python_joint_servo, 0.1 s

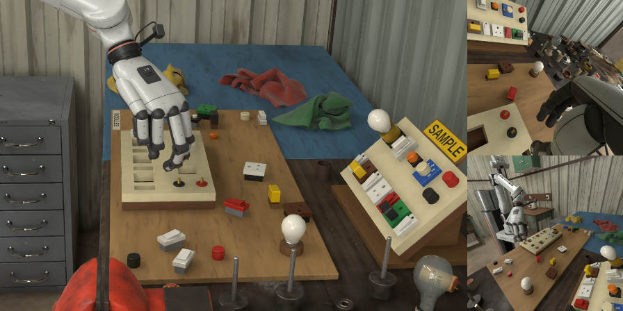R joints 21 -9 122 -51 51 57, 491 -252 130, 5 0 -100, 36 -93 1, 36, tips 21 38 176, 34 95 178, 9 95 178, -14 57 94, -30 56 85. Torso joints 329. Base. Camera 56 -1556 755, 37 83 -41, 92 -38 6
arm.servo_j([0.372, -0.155, 2.134, -0.895, 0.896, 0.997])
arm.gripper.move(0.036)
arm.move_thumb(0.021, 0.038, 0.176)
arm.move_index(0.034, 0.095, 0.178)
arm.move_middle(0.009, 0.095, 0.178)
arm.move_ring(-0.014, 0.057, 0.094)
arm.move_little(-0.030, 0.056, 0.085)
torso.move(0.329)
base.move(0.000, 0.000, 0.000)

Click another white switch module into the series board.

arm.servo_j([0.537, -0.125, 2.109, -0.730, 0.723, 0.730])
arm.gripper.move(0.037)
arm.move_index(0.033, 0.095, 0.178)
arm.move_middle(0.009, 0.096, 0.178)
arm.move_ring(-0.014, 0.057, 0.093)
